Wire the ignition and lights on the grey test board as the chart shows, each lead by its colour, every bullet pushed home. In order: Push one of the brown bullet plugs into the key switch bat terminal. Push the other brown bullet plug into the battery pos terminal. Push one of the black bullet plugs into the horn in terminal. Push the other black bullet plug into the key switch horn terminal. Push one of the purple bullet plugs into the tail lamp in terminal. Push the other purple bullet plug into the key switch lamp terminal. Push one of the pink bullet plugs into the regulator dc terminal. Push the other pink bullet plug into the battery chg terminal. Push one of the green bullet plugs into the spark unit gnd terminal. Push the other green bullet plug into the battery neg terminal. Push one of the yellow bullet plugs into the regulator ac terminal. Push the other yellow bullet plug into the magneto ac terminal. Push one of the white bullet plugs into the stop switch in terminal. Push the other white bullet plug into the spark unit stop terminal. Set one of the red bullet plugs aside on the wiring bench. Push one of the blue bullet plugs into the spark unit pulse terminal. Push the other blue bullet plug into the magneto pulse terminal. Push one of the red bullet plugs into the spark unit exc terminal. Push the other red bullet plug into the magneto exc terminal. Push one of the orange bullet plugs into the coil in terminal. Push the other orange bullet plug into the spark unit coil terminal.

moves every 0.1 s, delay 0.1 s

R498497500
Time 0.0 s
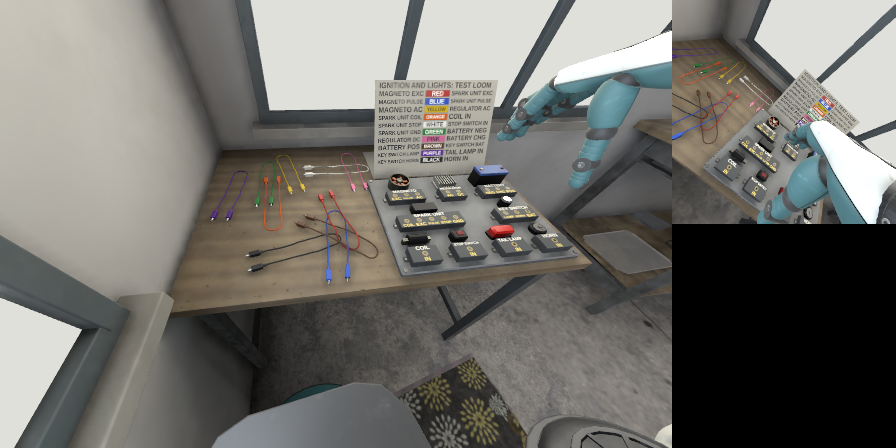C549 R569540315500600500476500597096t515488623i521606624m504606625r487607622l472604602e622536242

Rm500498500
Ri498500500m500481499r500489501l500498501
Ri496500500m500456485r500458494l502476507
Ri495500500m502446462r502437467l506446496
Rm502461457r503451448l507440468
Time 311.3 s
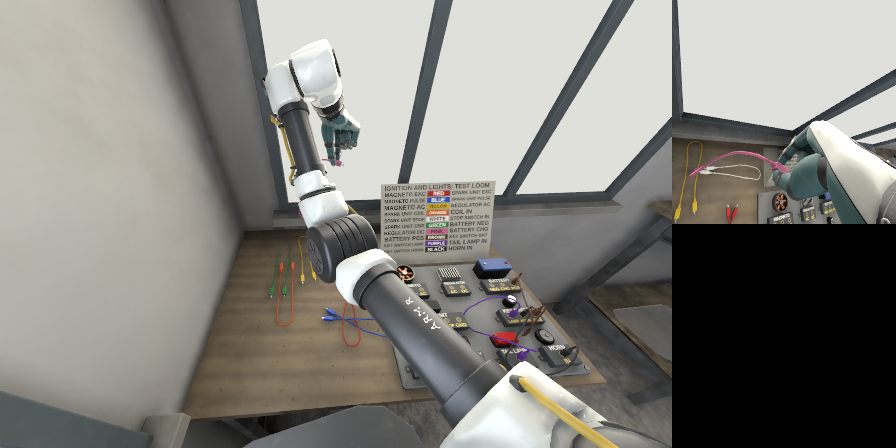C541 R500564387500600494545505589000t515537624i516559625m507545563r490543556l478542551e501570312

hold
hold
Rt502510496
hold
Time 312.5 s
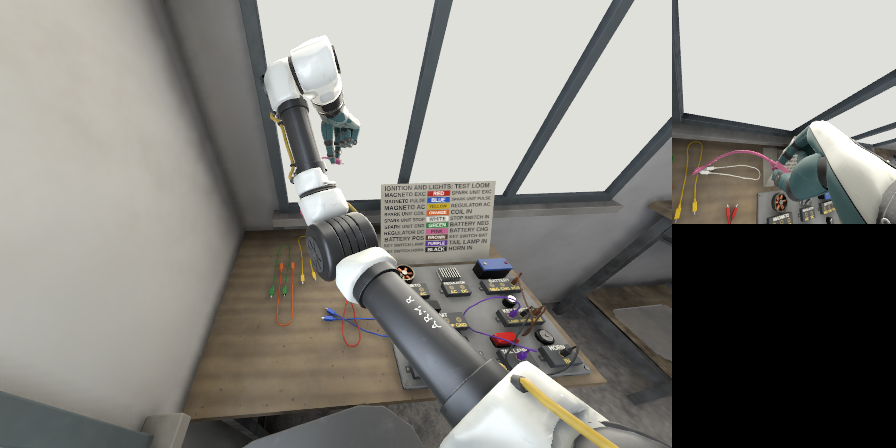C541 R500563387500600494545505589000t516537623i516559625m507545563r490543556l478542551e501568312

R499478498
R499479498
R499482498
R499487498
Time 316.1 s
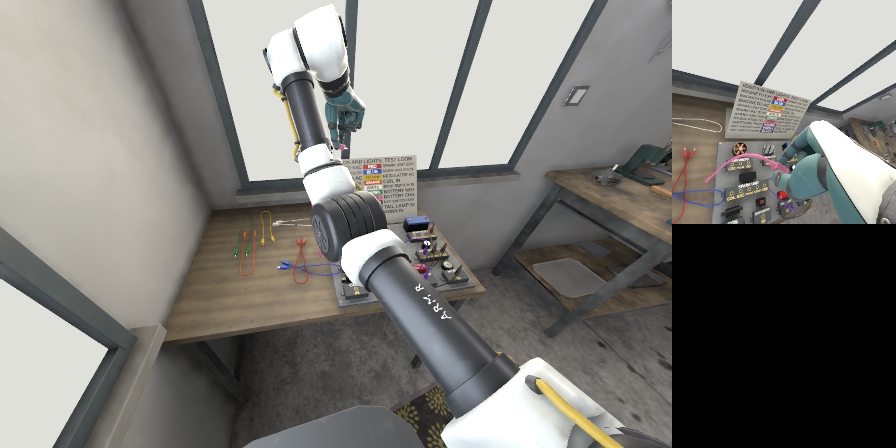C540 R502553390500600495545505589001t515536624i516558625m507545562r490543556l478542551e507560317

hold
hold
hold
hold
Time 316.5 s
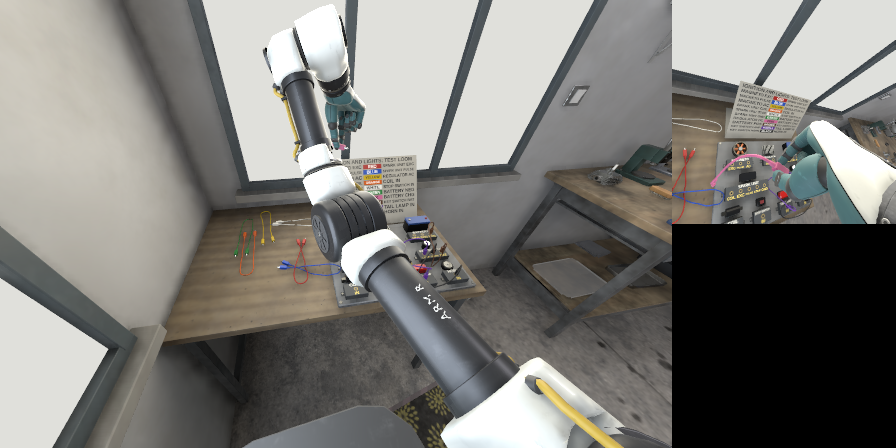C540 R502553390500600495545505589001t515536624i516558625m507545562r490543556l478542551e507560318

hold
hold
hold
hold
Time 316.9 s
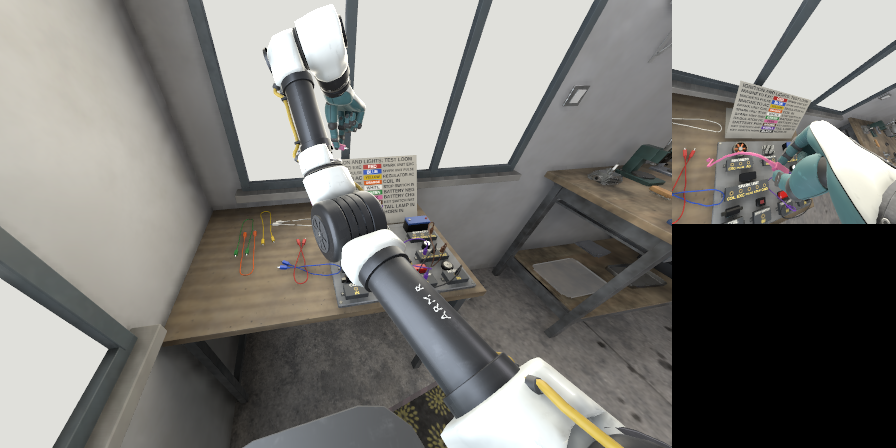C540 R502553390500600495545505589001t515536624i516558625m507545562r490543556l478542551e507560318

hold
hold
hold
hold
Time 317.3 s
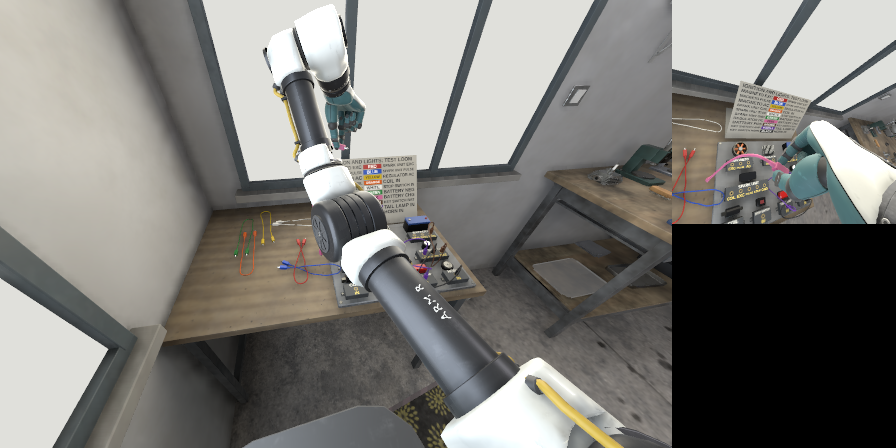C540 R502553390500600495545505589001t515536624i516558625m507545562r490543556l478542551e507560318

hold
hold
hold
hold
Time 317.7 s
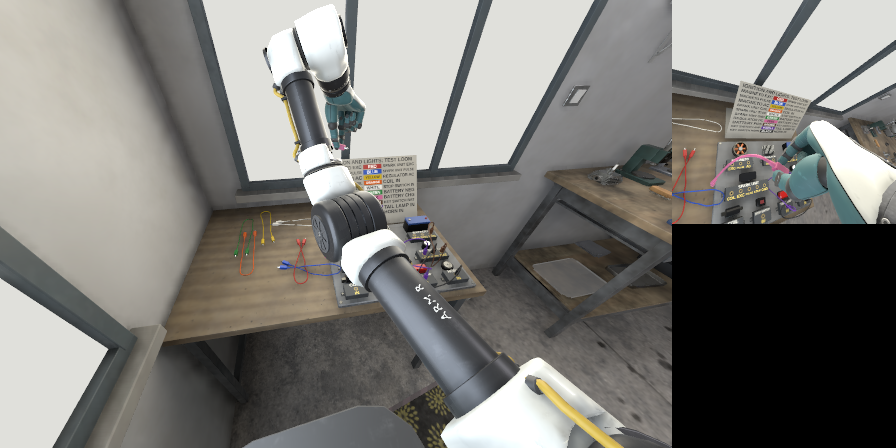C540 R502553390500600495545505589001t515536624i516558625m507545562r490543556l478542551e507560318

hold
hold
hold
hold
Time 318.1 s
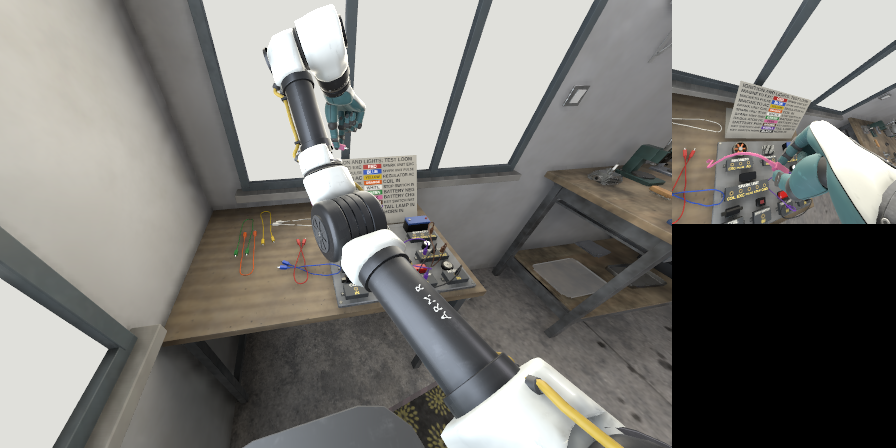C540 R502553390500600495545505589001t515536624i516558625m507545562r490543556l478542551e507560318

hold
hold
hold
hold
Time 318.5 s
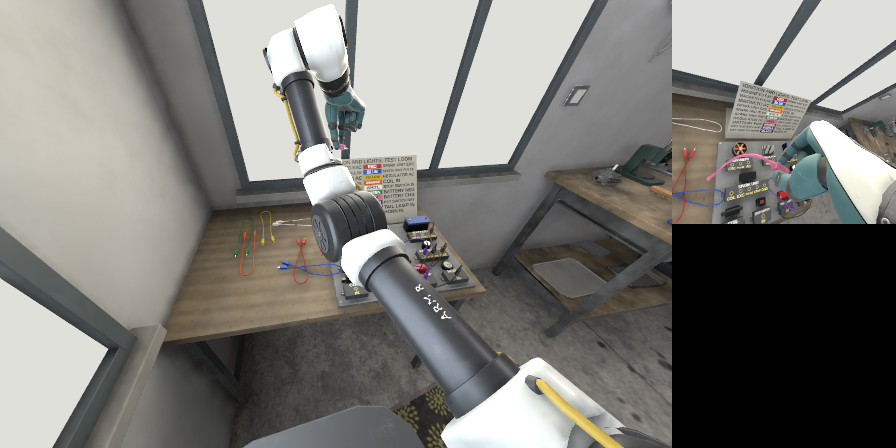C540 R502553390500600495545505589001t515536624i516558625m507545562r490543556l478542551e507560318

hold
hold
hold
hold
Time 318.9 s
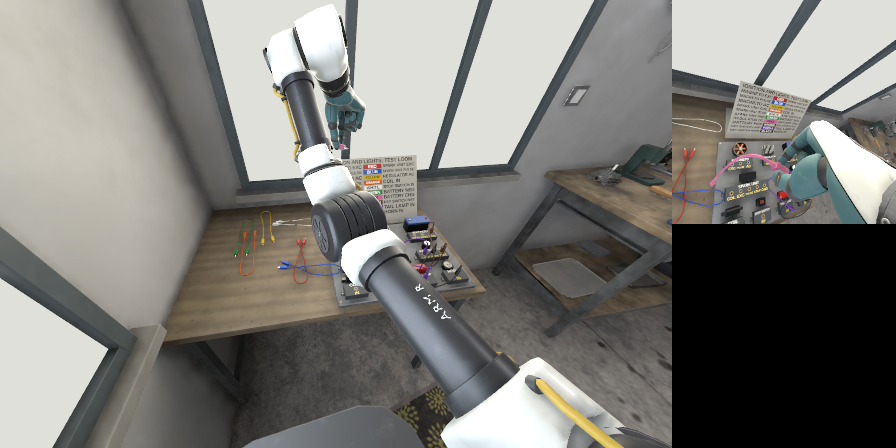C540 R502553390500600495545505589001t515536624i516558625m507545562r490543556l478542551e507560318

hold
hold
hold
hold
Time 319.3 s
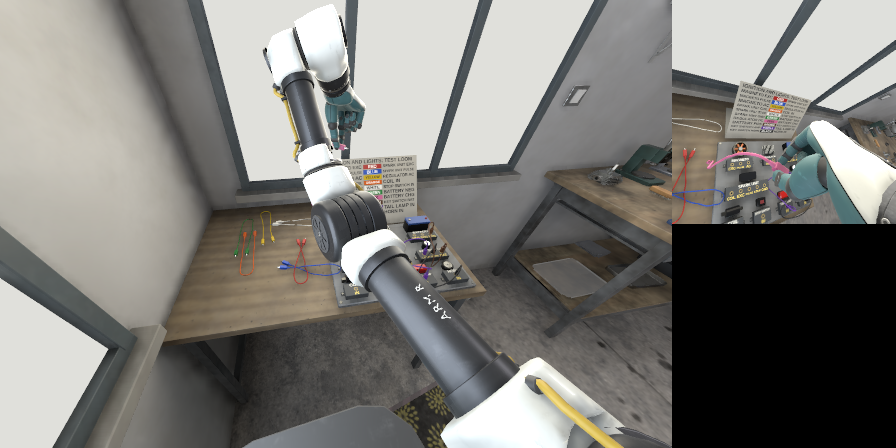C540 R502553390500600495545505589001t515536624i516558625m507545562r490543556l478542551e507560318

hold
hold
hold
hold
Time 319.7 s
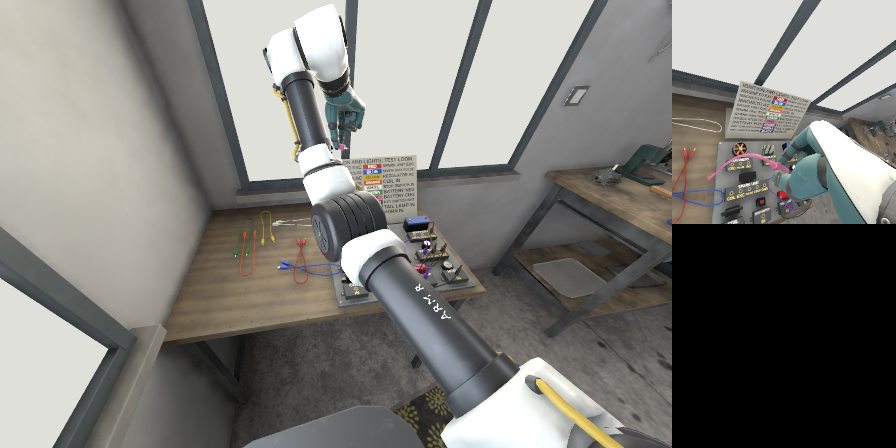C540 R502553390500600495545505589001t515536624i516558625m507545562r490543556l478542551e507560318

hold
hold
hold
hold
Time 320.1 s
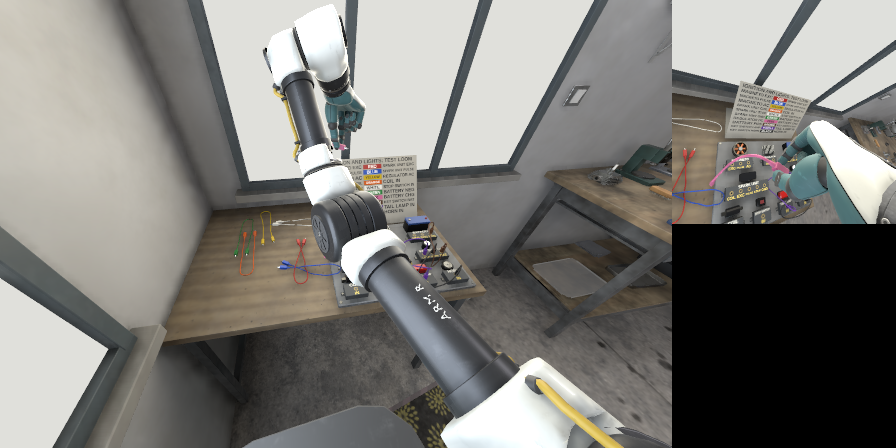C540 R502553390500600495545505589001t515536624i516558625m507545562r490543556l478542551e507560318

hold
hold
hold
hold
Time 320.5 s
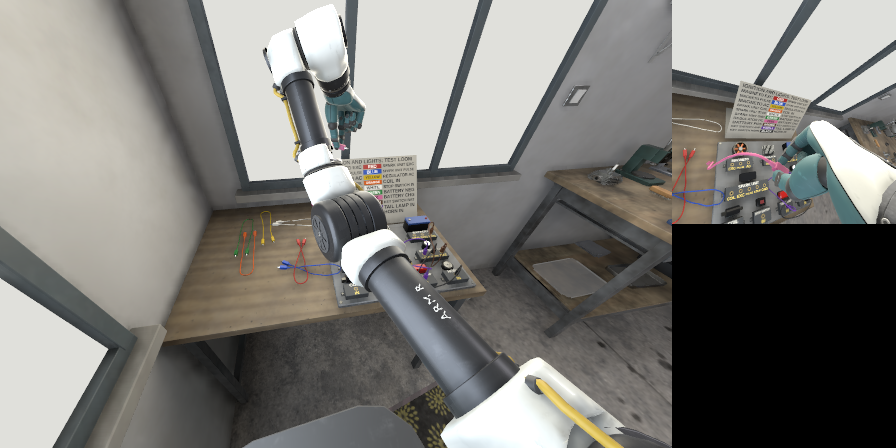C540 R502553390500600495545505589001t515536624i516558625m507545562r490543556l478542551e507560318

hold
hold
hold
hold
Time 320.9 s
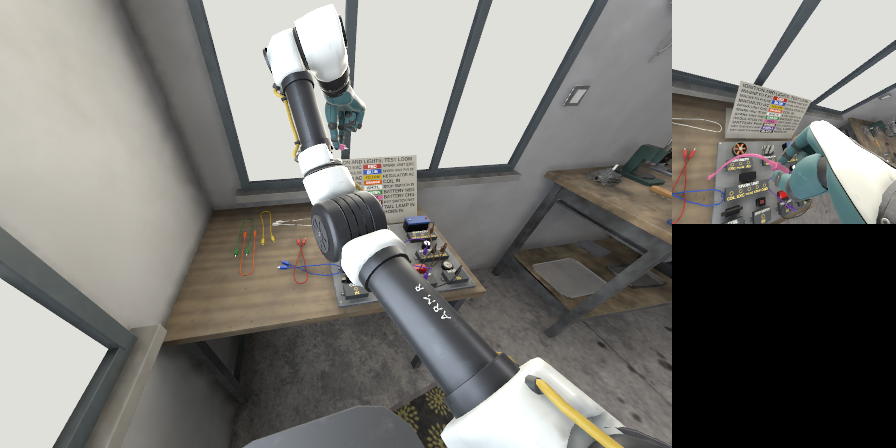C540 R502553390500600495545505589001t515536624i516558625m507545562r490543556l478542551e507560318

hold
hold
hold
hold
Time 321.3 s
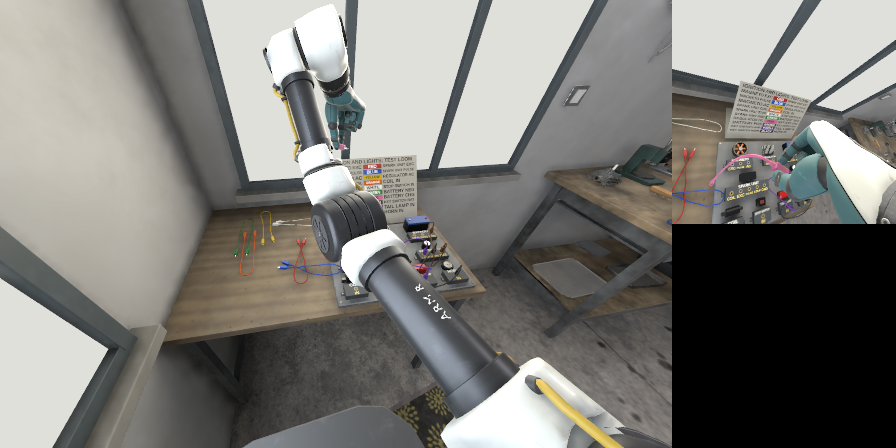C540 R502553390500600495545505589001t515536624i516558625m507545562r490543556l478542551e507560318

hold
hold
hold
hold
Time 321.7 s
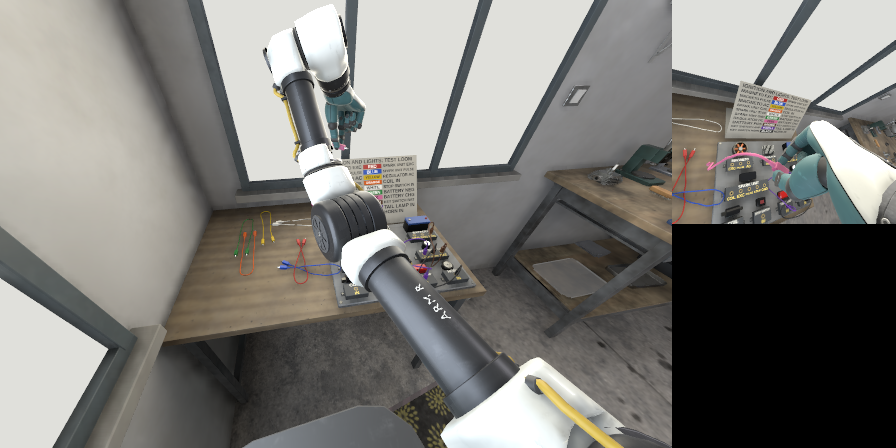C540 R502553390500600495545505589001t515536624i516558625m507545562r490543556l478542551e507560318

hold
hold
hold
hold
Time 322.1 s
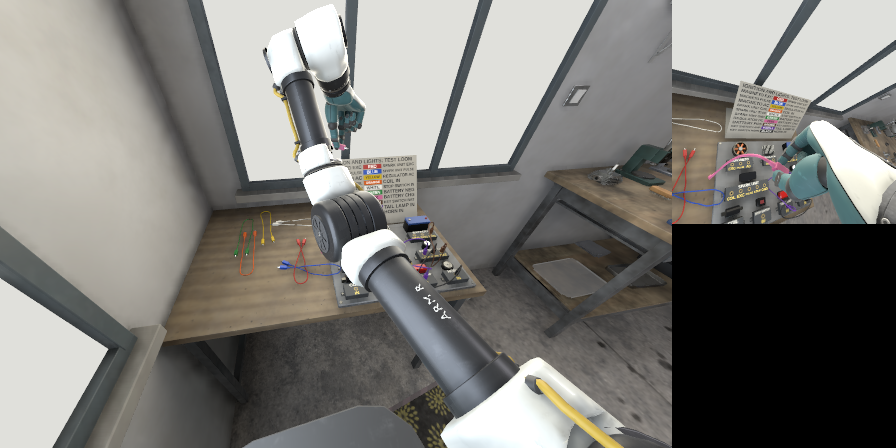C540 R502553390500600495545505589001t515536624i516558625m507545562r490543556l478542551e507560318

hold
hold
hold
hold
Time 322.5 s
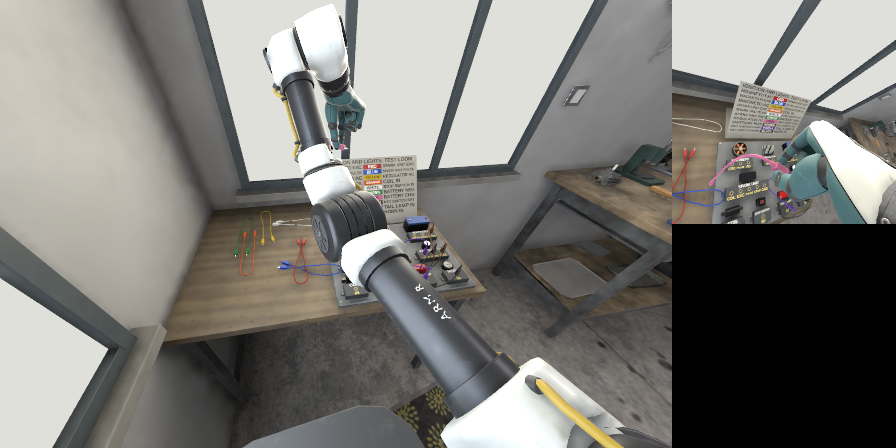C540 R502553390500600495545505589001t515536624i516558625m507545562r490543556l478542551e507560318

hold
hold
hold
Ri502490496
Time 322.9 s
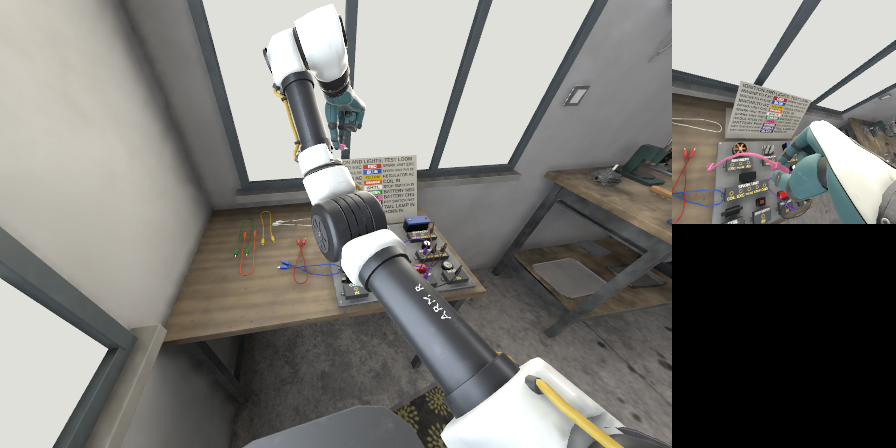C540 R502553390500600495545505589001t515536624i516558625m507545562r490543556l478542551e507560318

hold
hold
hold
hold
